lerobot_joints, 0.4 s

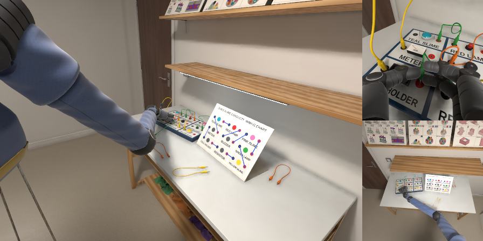R joints 31 25 -19 59 10 -40 129, 1074 -582 55, 73 -41 -54, -50 -87 -1, 2, tips 0 -15 159, 15 10 160, -15 10 160. Torso joints 891. Base. Camera -338 -566 691, 90 -8 -42, -8 -100 1
{"j1.pos": 30.7, "j2.pos": 25.0, "j3.pos": -19.4, "j4.pos": 59.5, "j5.pos": 10.4, "j6.pos": -39.6, "j7.pos": 128.7, "grip.pos": 1, "thumb_x.pos": 0.0, "thumb_y.pos": -14.5, "thumb_z.pos": 158.8, "index_x.pos": 15.2, "index_y.pos": 9.8, "index_z.pos": 160.5, "middle_x.pos": -15.2, "middle_y.pos": 10.0, "middle_z.pos": 160.0, "t1.pos": 891.4, "forward.pos": 0.0, "left.pos": 0.0, "turn_left.pos": 0.0}

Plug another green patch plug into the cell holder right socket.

{"j1.pos": 30.4, "j2.pos": 25.4, "j3.pos": -20.9, "j4.pos": 60.4, "j5.pos": 11.6, "j6.pos": -40.9, "j7.pos": 128.1, "grip.pos": 0, "thumb_x.pos": 0.0, "thumb_y.pos": -9.3, "thumb_z.pos": 155.6, "index_x.pos": 15.2, "index_y.pos": 6.8, "index_z.pos": 158.9, "middle_x.pos": -15.2, "middle_y.pos": 5.5, "middle_z.pos": 158.1, "t1.pos": 891.1, "forward.pos": 0.0, "left.pos": 0.0, "turn_left.pos": 0.0}
